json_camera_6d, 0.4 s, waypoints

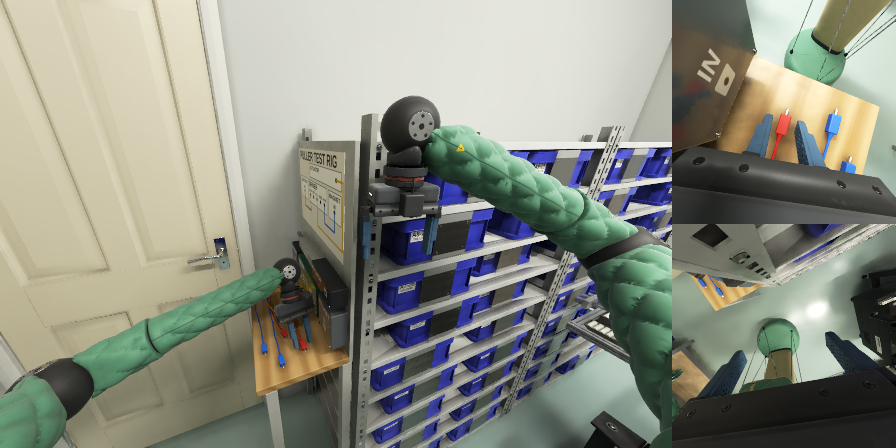R 113 47 418, 0 94 34, 99 -5 15, 110. L -100 348 667, 25 96 -10, -86 17 -48, 32. Camera 1456, 0 -94 -34
{"right": {"position": [0.113, 0.047, 0.418], "rotation": [-0.160, -0.337, 0.928, 0.987, -0.055, 0.150], "gripper": 0.110}, "left": {"position": [-0.100, 0.348, 0.667], "rotation": [0.445, -0.202, -0.872, -0.860, 0.174, -0.479], "gripper": 0.032}}

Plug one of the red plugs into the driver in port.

{"right": {"position": [0.113, 0.047, 0.418], "rotation": [-0.159, -0.337, 0.928, 0.987, -0.055, 0.149], "gripper": 0.110}, "left": {"position": [-0.099, 0.351, 0.668], "rotation": [0.445, -0.202, -0.872, -0.860, 0.174, -0.479], "gripper": 0.000}}
